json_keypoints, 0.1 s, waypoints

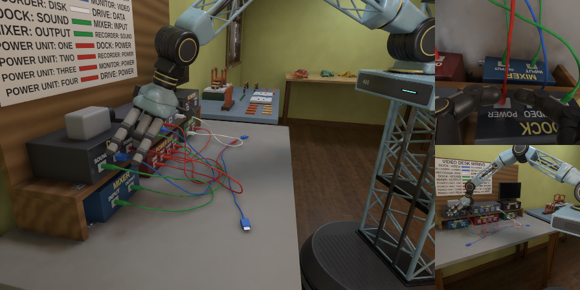R 960 189 154, 36 2 -93, 21 97 11, 16, tips 0 -21 158, 30 124 157, 0 19 160, -30 125 157. Camera 847 884 421, -12 -93 -35, -99 12 2
{"arm": {"points": [916.7, 185.9, 265.6, 956.3, 171.3, 151.8, 964.0, 206.4, 155.7], "thumb": [0.0, -20.8, 158.1], "index": [30.3, 124.5, 157.2], "middle": [0.0, 18.6, 160.0], "ring": [-30.3, 124.7, 157.0]}}

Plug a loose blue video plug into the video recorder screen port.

{"arm": {"points": [916.9, 185.9, 259.7, 956.6, 171.3, 146.0, 964.4, 206.8, 150.0], "thumb": [0.0, -21.0, 158.2], "index": [30.3, 124.4, 157.3], "middle": [0.0, 18.9, 160.2], "ring": [-30.3, 125.4, 156.4]}}
